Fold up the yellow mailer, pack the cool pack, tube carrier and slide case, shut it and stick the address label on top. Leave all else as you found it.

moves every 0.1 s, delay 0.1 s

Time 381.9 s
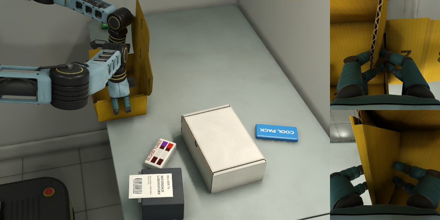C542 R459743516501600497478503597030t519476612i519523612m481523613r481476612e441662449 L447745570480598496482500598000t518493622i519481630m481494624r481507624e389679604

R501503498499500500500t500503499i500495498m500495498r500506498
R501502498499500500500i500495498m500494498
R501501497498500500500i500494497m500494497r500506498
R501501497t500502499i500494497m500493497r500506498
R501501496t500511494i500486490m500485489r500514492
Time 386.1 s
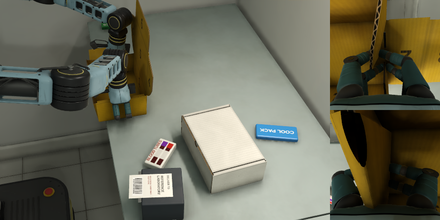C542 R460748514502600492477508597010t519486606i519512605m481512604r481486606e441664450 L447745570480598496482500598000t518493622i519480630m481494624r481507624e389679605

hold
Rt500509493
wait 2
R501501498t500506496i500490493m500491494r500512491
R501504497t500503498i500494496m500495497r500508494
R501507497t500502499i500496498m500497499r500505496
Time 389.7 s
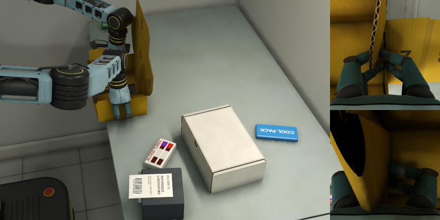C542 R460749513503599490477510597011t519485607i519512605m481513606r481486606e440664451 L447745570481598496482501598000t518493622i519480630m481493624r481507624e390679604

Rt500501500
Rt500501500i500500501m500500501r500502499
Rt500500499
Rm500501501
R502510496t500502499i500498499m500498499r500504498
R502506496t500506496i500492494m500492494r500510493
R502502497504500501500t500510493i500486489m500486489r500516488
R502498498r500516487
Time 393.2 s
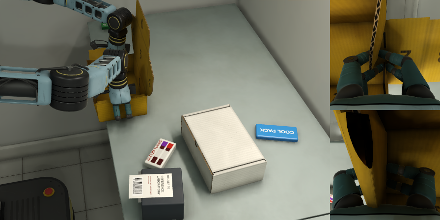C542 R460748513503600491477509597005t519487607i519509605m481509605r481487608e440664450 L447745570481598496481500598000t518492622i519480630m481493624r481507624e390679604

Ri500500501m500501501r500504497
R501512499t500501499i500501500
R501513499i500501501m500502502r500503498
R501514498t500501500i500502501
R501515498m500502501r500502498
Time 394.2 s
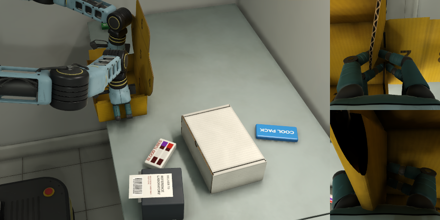C542 R460749513503599491477510597009t519486608i519511606m481512607r481486607e440665451 L447745570481598496482500598000t518492622i519480630m481493624r481507624e390679604

Rr500503499
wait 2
R501511497504500502500t500502499i500499499m500499499r500505498
R501509496505500502500t500503499m500498499
R501507497507500502500t500504499i500498499m500497499r500506498
R501505497508500502500
R501503498509500503500
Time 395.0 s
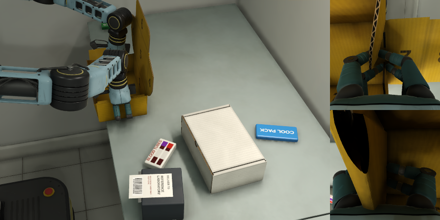C542 R460748513503600492476509597007t519486608i519510606m481510606r481486608e440665450 L447745570481598496482501598000t518492622i519480630m481493624r481507624e390679604

R501501498509500503500r500506497
R501503497
R501507497t500504497
R501509497
R501511497
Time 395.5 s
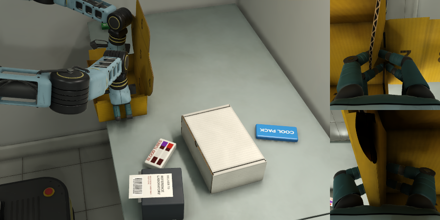C542 R460748513502600496476504597007t519486609i519509605m481509606r481486609e441665448 L447745570481598496482501598000t518492622i519480630m481493624r481507624e390679604

R501513497
R501515497
hold
R501515496
hold
hold
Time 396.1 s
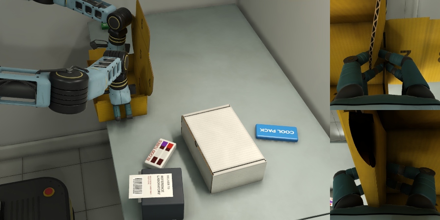C542 R460748513502600496477505597007t519486609i519509605m481509606r481486609e441665448 L447745570481598496482501598000t518492622i519480630m481493624r481507624e390679604

hold
Lt500517509i500489500
Lt500521508
Lt500523509
Lt500521504i500491500
Lt500520502i500498500
Lt500517500i500501500
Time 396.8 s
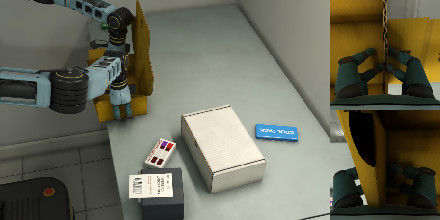C542 R460748513502600495477505597007t519486609i519509605m481509606r481486609e441665448 L447745570481598496482500598033t518518631i519469630m481493624r481506624e390679604

Lt500517499
Lt500517498
hold
hold
R501511497506500502500
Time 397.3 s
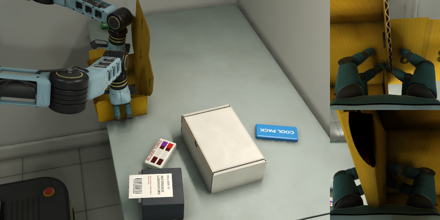C542 R460748513502600495477505597007t519486609i519509605m481509606r481486609e441665448 L447745570480598496482500598056t518542629i519470630m481493624r481506624e390679604

R501508497
R501504497507500502500
R501501498507500502500
R501498498507500502500
R501495498507500502500m500501500r500506496
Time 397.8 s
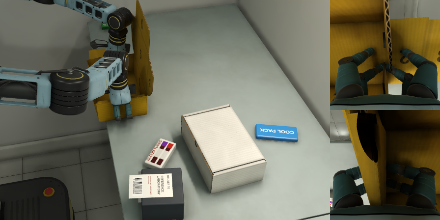C542 R460748513501600497477503597007t519486609i519509605m481509606r481486609e441665447 L447745570480598496482500598057t518543629i519470630m481493624r481506624e390679604

R500496499t500504498i500498500m500499499r500506496
R500497501i500497499m500497499r500504498
Rt500502500i500496498m500496498
Rt500501500
hold
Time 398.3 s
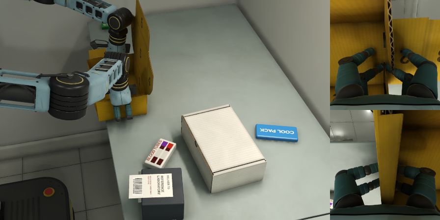C542 R460746513500600503477497597005t519489608i519510607m481510607r481489608e441664443 L447745570480598496482500598057t518543629i519470630m481493624r481507624e390679604

hold
R500503500i500496497m500496497
R500505500
R500507500
R500507500
R500509500
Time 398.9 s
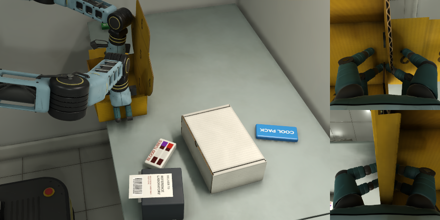C542 R460747513500600503477497597005t519488608i519510606m481510607r481489608e441665443 L447745570480598496482500598057t518543629i519470630m481493624r481507624e390679604

R500511500t500501500r500502499
R500513500
R500514500t500502499i500498500m500499500r500504498
R500514499
L498510500
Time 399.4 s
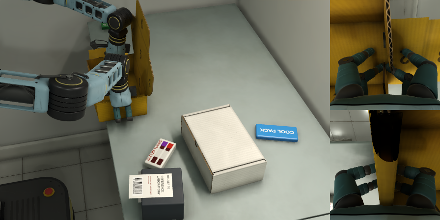C542 R460748513500600504477496597005t519488608i519509606m481510606r481489607e440665443 L447745570480598496482500598057t518543629i519470630m481493624r481507624e390679604

hold
hold
hold
R500510500t500505498i500494497m500494497r500508496e500500503 Lt501494491i500492490m500473505r500527505
R500505500t500508494i500488492m500488492r500513491 L498509500500500502500m500464505r500536505
R500501500t500510493i500486490m500487490r500515489 L499501501501498496500t501495491i500493491
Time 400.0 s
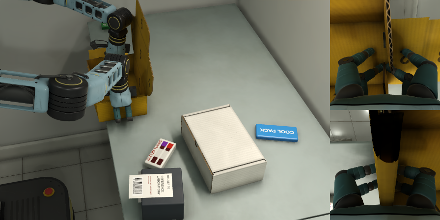C542 R460748513500600503477497597004t519489607i519510606m481510606r481489607e441665443 L447745570480598496482500598057t518542628i519469629m481493624r481507624e390679604

R500498501 L499490501502496489500t500498498i500497499m500472502r500530504
Rr500514488 L499475502503496485500t500496502i500506502m500493491r500513501
R499498500i500487489 L499459500503497485500t500488501i500518499m500516484r500487495
R498498499 L498448499503498488500t500481496i500530492m500529479r500469488
L497448498502499492500t500503497i500497495m500493498r500506494
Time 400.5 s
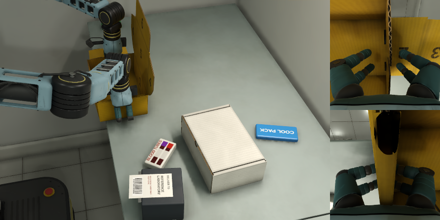C542 R461747513499600503477497597003t519490607i519509606m481509606r481490607e441664443 L447736571498600500477500597042t519530622i519472622m481477617r481528626e383675612

L498457499501500495500t500504496i500494495m500489502r500508494
R499500499 L499469499501500497500t500512499i500482500m500479507r500519497
R495500499 L499482500i500490500
R491500498 Li500493500m500493501
R488499497
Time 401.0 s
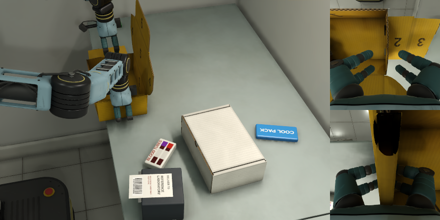C542 R460747513499600503477497597003t519490607i519509606m481509606r481490607e441663443 L447721571505600501477500597051t519535618i519467618m481467618r481534618e382671614

R489499496 L499500499
R492500497
hold
hold
hold
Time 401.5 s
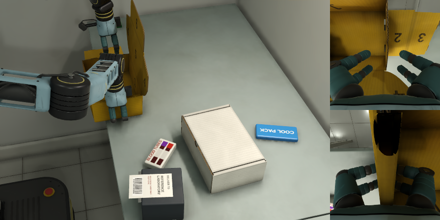C542 R457747512500600503477497597003t519490607i519509606m481509606r481490607e441663441 L447721571505600501477500597054t519535618i519465618m481465618r481535618e382671614

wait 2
R498499499
R498499498 L498500499
hold
R499499498
hold
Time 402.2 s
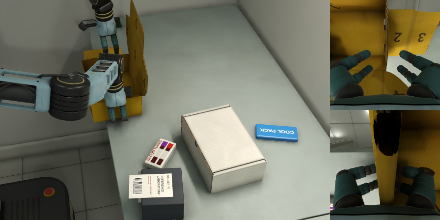C542 R456747512499600503477497597003t519490607i519509606m481509606r481490607e441663441 L447721571505600501477500597054t519535618i519465618m481465618r481535618e382671614

hold
R499502500 L492500502497500500500
R499505500 L483501506495500500500e482496512
R498508500501499500500 L470503511491499500500
R498508500 L460504516488499500500
R498509500 L455506524483499499500
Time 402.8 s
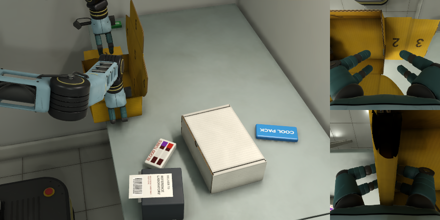C542 R456748512500600504476496597003t519490607i519509606m481509606r481490607e441663441 L438722574505600492476509597054t519535618i519465618m481465618r481535618e372670620

L454506532480500499500
L457507540477500497500
L462508545476500496500
L468515546478500495500
L473523545482500495500
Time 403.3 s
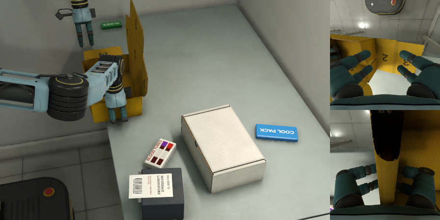C542 R456748512500600504476496597003t519490607i519509606m481509606r481490607e441664441 L420725589510591461478540589054t519535618i519465618m481465618r481535618e342659628

L479531539487500496500
L484534533491500498500
L488530524494500499500
L492523516
L495513509
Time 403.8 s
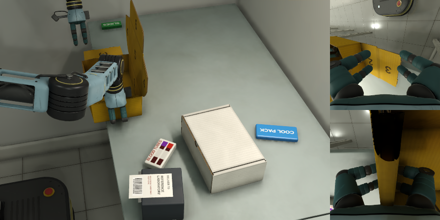C542 R456748512500600504476496597002t519490607i519509606m481509606r481490607e441664441 L413737602513584448479554582054t519535618i519465618m481465618r481535618e338657627

L498505504500500500500
L500501500
hold
hold
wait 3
L501499500
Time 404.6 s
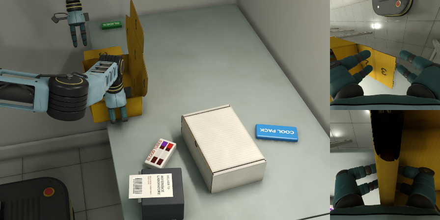C542 R456748512500600504476496597002t519490607i519509606m481509606r481490607e441664441 L413739604513584447479554581054t519535618i519465618m481465618r481535618e338658627

hold
hold
L501500499
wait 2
L500509498
L500518496
L501524491
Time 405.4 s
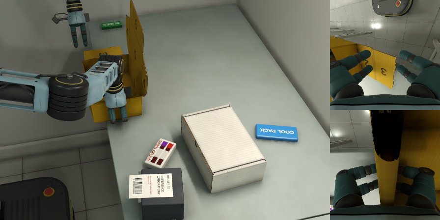C542 R456748512500600504476496597002t519490607i519509606m481509606r481490607e441664441 L413741603513584447479554581054t519535618i519465618m481465618r481535618e338659627

L503523484
L505512477
L506498474
L507479479
L507466486
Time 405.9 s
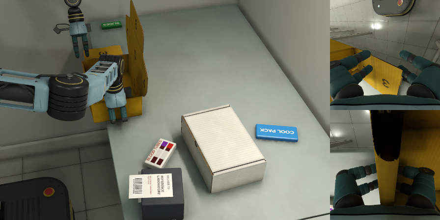C542 R456748512500600504476496597002t519490607i519509606m481509606r481490607e441664441 L415746595513584447479554581054t519535618i519465618m481465618r481535618e341663627

L510459490
L513457489
L516459485
L517462480
R498508500499499500500 L518465476
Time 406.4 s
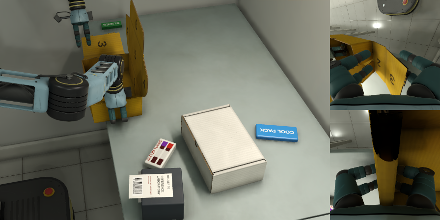C542 R456748512500600504476496597002t519490607i519509606m481509606r481490607e441664441 L420729590513584448479554582054t519535618i519465618m481465618r481536618e340659627

L519467473r500499499
L522472471
L525476469r500499499e527510498
L527481467e530510497
L527484466
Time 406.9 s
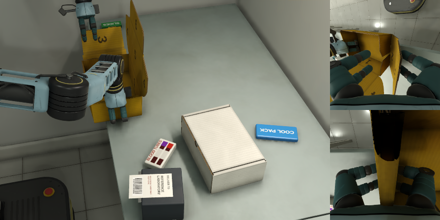C542 R456748512500600503476497597002t519490607i519509606m481509606r481490607e441664441 L430716577513584448479554582055t519536618i519465618m481465618r481535618e350663627

L528489464
L527494463
L527500462
L524506462
L519515465501499499500
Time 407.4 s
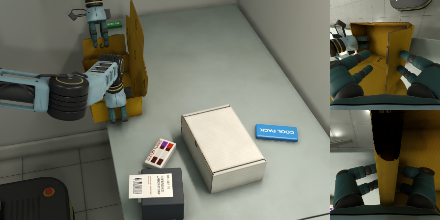C542 R456748512500600503476497597002t519490607i519509606m481509606r481490607e441664442 L441713563513584448479554582055t519536618i519465618m481465618r481535617e363668624

L514523469503499500500
L509527476505500501500
L505525483507500501500r500501500
L502517491
L500508498
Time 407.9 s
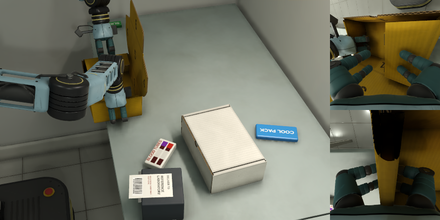C542 R456748512500600503476497597002t519490607i519509606m481509606r481490607e441664442 L446722552512588453478548585054t519535618i519465618m481465618r481535617e374674618

L498497506
L496488514497500499500
L494478525495500499500
L491472535493500498500e473483517
L488475547493500498500
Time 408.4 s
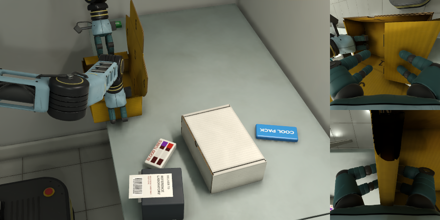C542 R456748512500600503476497597002t519490607i519509606m481509606r481490607e441664442 L444717559513586450479551583054t519535618i519465618m481465618r481535617e369671621

L486482555
L485489560496500500500
L485494562497500500500
L484497562
L484499562
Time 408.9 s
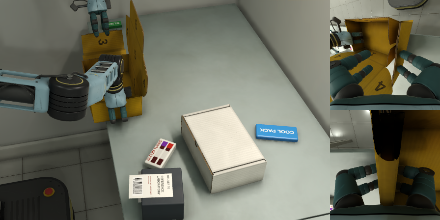C542 R456748512500600503476497597002t519490607i519509606m481509606r481490607e441664441 L438712584514582445479557580054t519535618i519465618m481465618r481535617e355664626

L485503559499500500500
L486507554
L489508543
L492508531
L496505517
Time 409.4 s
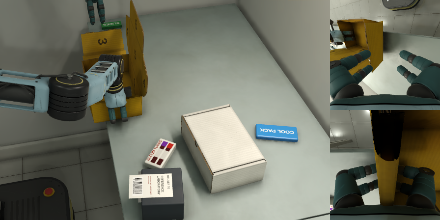C542 R456748512500600503476497597002t519490607i519509606m481509606r481490607e441664441 L432714606514582444480558579054t519535618i519465618m481465618r481535617e349662627

L498502507
hold
hold
hold
L501509497498500499500
L503519494496500499500
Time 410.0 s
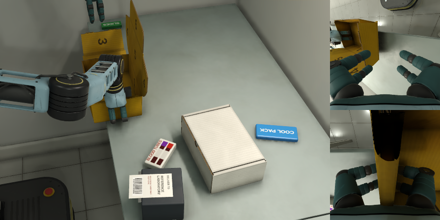C542 R456748512500600503476497597002t519490607i519509606m481509606r481490607e441664441 L432715607515582444480558579054t519535618i519465618m481465618r481535617e349662627

L504532488494500498500
L506538482492500498500e510512497
L508532470e511511497
L510520459496500499500
L512509452
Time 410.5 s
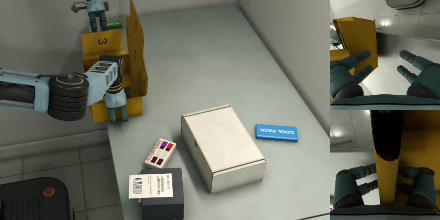C542 R456748512500600503476497597002t519490607i519509606m481509606r481490607e441664441 L434727600516576437481565574054t519535618i519465618m481465618r481535617e351666626

L512504450
L512501451
L511499453
L511497456
L510496459
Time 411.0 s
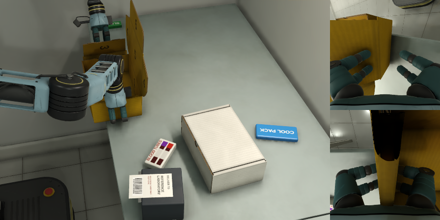C542 R456748512500600503476497597002t519490607i519509606m481509606r481490607e441664441 L439729579516575436481566573054t519535618i519465617m481465617r481535617e356670625

L509496465
L507497472502500500500
L504502481510501502500i500499501m500499501
L502507489519500505500
L501510494525500507500
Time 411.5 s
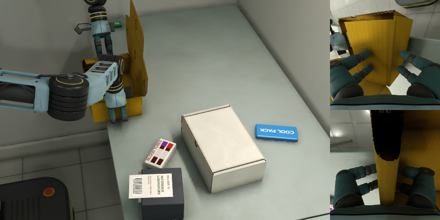C542 R456748512500600503476497597002t519490607i519509606m481509606r481490607e441664441 L442728566515579441481561577054t519535618i519465618m481465618r481535617e362673623

L501511497528500507500
L501511497529500507500e532496488
L501512497530500507500
L502512497530500507500i500500499
L501512498528500507500
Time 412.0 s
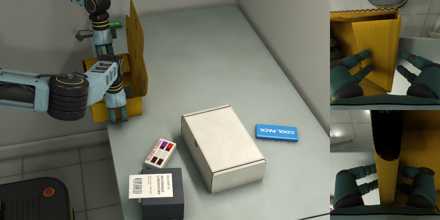C542 R456748512500600503476497597002t519490607i519509606m481509606r481490607e441664442 L442733566505597478476523594055t519535618i519464618m481464618r481535617e374672619

L501508499520500505500i500501500
hold
L500502500
Li500499500
hold
